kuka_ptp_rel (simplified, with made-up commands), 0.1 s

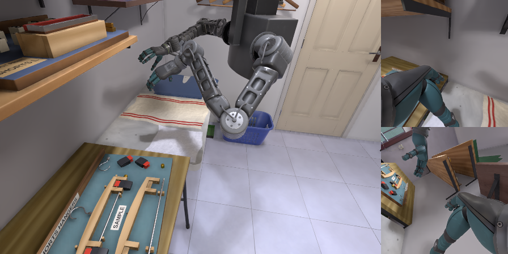R joints 18 85 -35 133 0 -13 56, 506 -223 1109, 68 18 -71, 45 66 60, 96, tips 15 -12 123, 21 106 124, 4 106 125, -13 107 122. L joints 41 31 -47 133 23 -96 95, 470 33 1110, 17 -51 -84, -94 -34 1, 96, tips 15 12 123, 21 -106 124, 4 -106 125, -13 -107 122. Torso joints 415. Base. Camera 568 982 1500, -22 -80 -56, -97 24 4

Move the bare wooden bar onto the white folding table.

R: PTP_REL {A1 0.20, A2 -2.17, A3 -1.08, A4 -0.48, A5 4.93, A6 -5.10, A7 2.01}
